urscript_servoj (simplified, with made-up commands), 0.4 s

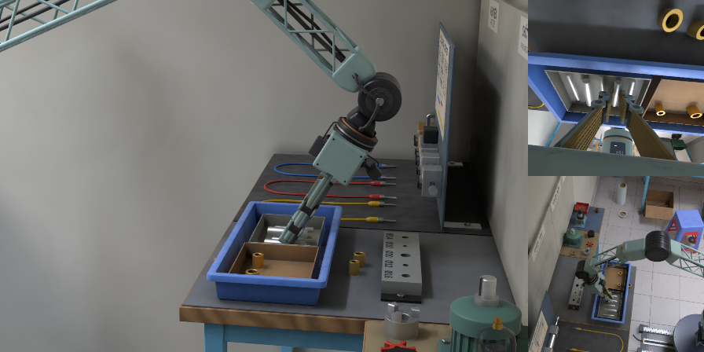R joints -1 61 72 3 77 5, 827 34 38, -50 4 -87, -9 -100 0, 15. Torso joints 162. Camera 974 -1686 609, -11 96 -25, 99 12 1
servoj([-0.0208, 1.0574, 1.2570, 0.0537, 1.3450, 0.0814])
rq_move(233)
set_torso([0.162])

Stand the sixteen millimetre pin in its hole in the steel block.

servoj([-0.0209, 1.0224, 1.2758, 0.0535, 1.3430, 0.0817])
rq_move(255)
